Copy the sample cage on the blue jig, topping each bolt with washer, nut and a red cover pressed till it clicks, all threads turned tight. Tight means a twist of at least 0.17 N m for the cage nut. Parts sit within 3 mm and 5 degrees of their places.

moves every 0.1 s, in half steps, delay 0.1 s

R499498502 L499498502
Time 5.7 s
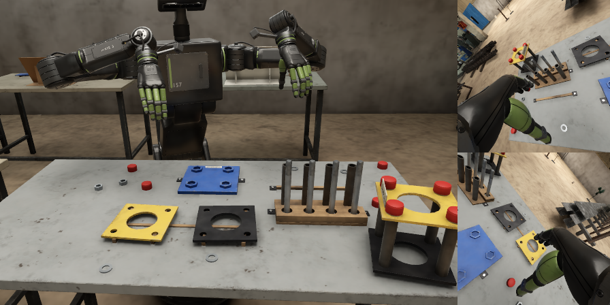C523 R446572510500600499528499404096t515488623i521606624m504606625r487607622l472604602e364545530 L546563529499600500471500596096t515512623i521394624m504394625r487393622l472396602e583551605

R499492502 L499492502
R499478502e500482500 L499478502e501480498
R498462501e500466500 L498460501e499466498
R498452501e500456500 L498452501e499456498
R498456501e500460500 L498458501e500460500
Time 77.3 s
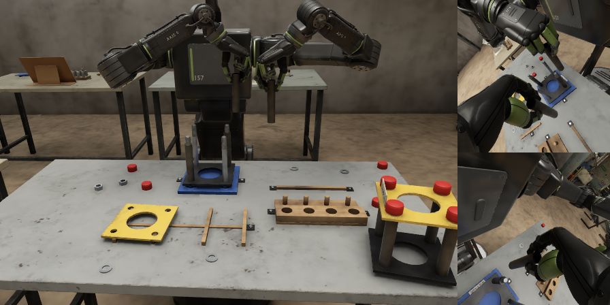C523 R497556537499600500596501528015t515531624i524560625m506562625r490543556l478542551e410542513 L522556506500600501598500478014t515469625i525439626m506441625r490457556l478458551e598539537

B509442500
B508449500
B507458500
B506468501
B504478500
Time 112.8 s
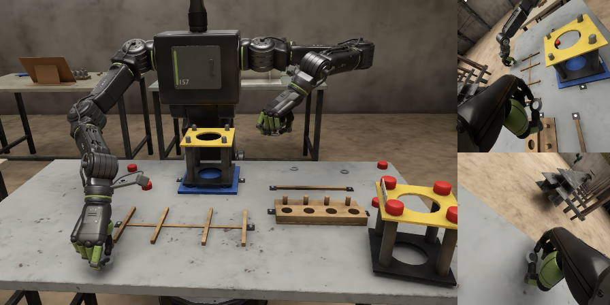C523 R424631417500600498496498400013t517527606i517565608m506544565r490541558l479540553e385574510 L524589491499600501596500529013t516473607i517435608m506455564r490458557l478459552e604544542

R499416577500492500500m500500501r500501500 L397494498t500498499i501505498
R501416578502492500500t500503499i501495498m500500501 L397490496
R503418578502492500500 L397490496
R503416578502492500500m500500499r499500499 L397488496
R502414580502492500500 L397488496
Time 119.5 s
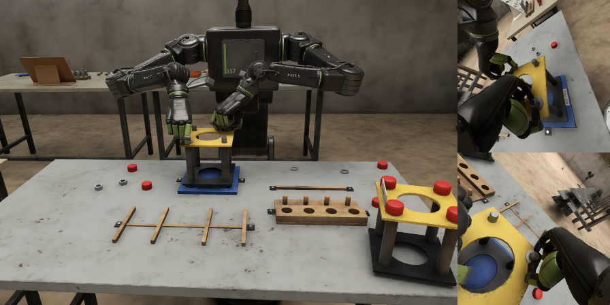C523 R465598507500600500512500401012t517527607i518565608m506544565r490542558l478541553e400565575 L496598531499600501596501529013t517473607i518435607m506455566r490458558l478459553e595559538

Rt500501500i500499500 Li500501500m500500499r500499499l500499500
R502500500500502500500t500499500i500501500 L502500502500502500500t500501500i500499500l500499499
Rt500496500i500503500 Lt500504500i500497500
Rt499494501i499506500 Lt500506501i500494500
Rt499491501i499509500m500499504r500500503l501498502 L500498502t500507500i499491500m500501504r500500502l500502502
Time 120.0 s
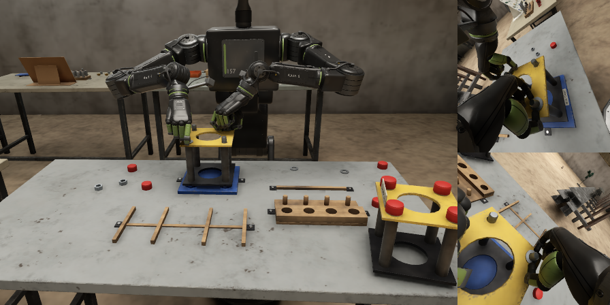C523 R465598506500600500511500401015t517525607i518567607m506544565r490542558l478541553e401565575 L496598531499600501596501528016t517475606i518433607m506455565r490458558l478459552e595559539

R500494504t499492501i498509500m500500506r500500504l500499504 L500494502t499506500i498491500m500500506l500501503
R500478504t500494499i499507500m500500506r500499503 L502480502t499505500m500500506r500503504l500501502
R504460504i500502500m500500505r500500502l500500503 L504464500t500501500i499498500m500500505r500502504l501502503
R523462509t500502499i500499500m500500504r500500502 L515466494i500501500r500502504l501502503
R546472517i500498500r500500502l501500502 L533480488500498500500r500500502
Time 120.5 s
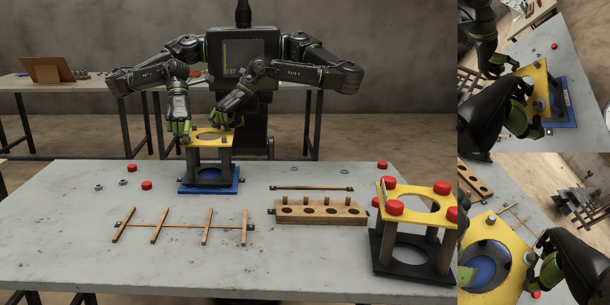C523 R466593507500600500511499401029t516516607i516577607m506544572r490541562l478540557e401563573 L496593531499600501596501528027t516482607i516424607m506456573r490460563l478461556e596556538

R574480528t500502500r500500502 L560494477m500500501r500500502l501500502
R595482535i500499500r500500502e552502446 L585506468500496500500
R605484538l500499501e564502440 L599516470500494500500r500500502
R605488538t500501500e572504441 L602524478l500499501
R603492540r500499501e578508445 L599530489500496500500
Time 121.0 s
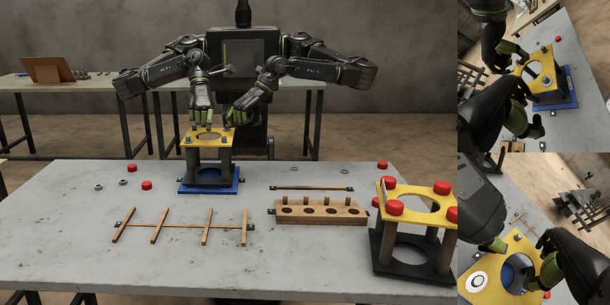C523 R487589515500600499511499401025t516519607i516575607m506544574r490541565l478539559e416564560 L516595524499600501595501531026t517481607i516425607m506456574r490460566l479462559e615556548

R601496541e587506448 L596536497500494500500
R599504539r500499501 L595540505500494500500
R599514537e588498460 L594544509500496500500
R599528535e582486464 L594546511500496500500
R594538531e577476469 L592544512500494498500
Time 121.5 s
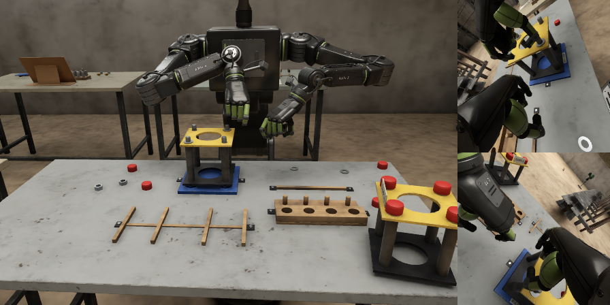C523 R515591525500600499511499401025t516520607i516575607m506544574r490540566l478539559e440563548 L542606524498600500593501535026t517481607i516425607m506456574r490460566l479461559e634557568

R592544532e582472474 L592544512500494498500
R590544530e585484482 L590544512500496500500
R588546528500498498500 L592542510500496500500
R586550528 L592542510502494500500
R580560527e582546517 L593542507502494500500
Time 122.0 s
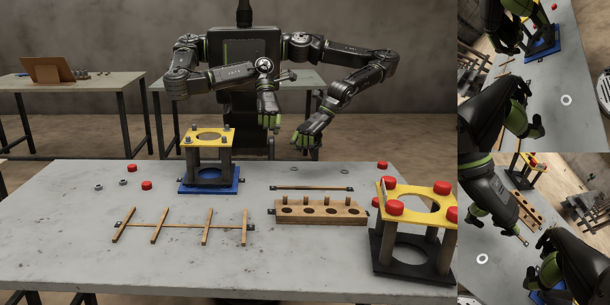C523 R540603533500600499511499401025t516520607i516575607m506544574r490540566l478539559e463563545 L567618527498600500592501540026t517481607i516425607m506456574r490460566l479461559e644552586

R571572524e575556526 L593542507500494498500
R554586518e552576536 L593542507
R536594514e534592548 L591540506500496500500
R517586510e516588552 L577534503500496500500
R507570505e507572547 L557528504
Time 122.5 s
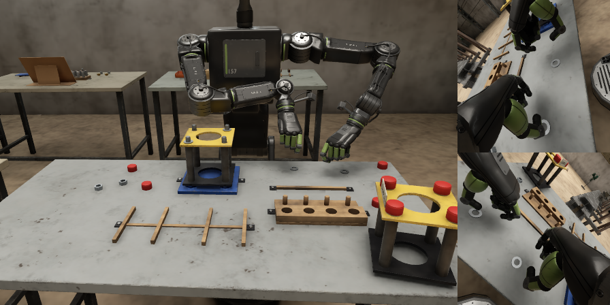C523 R555625538500600500512500401025t516520607i516574607m506544574r490540566l478539559e475583555 L592630528498600501589501545026t517481607i516425607m506456574r490460566l479461559e647548595

R498540502498500500500e503540530 L529516503
Re503514512 L508504503
R498498502
hold
hold
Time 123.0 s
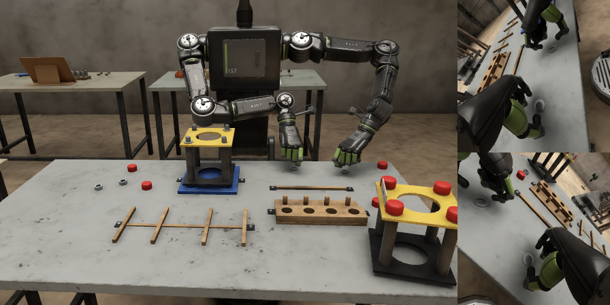C523 R556633538500600499512499401025t516520607i516574607m506544574r490540566l478539559e475588559 L598633528498600501589501545026t517481607i516425607m506456574r490460566l479461559e647547595

hold
L496496500500498500500
R496496502 L494494501
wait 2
L498498502
hold
